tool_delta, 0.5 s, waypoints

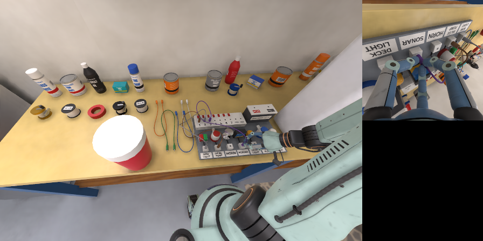R 337 575 261, -56 78 27, -71 -62 33, 9, tips 0 -17 147, 8 4 144, -9 4 144. Base. Head -5 55. Camera 639, 0 82 58, 100 0 0

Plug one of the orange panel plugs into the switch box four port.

R500499501501500500522t500495500i511507504m489507503 B500500500
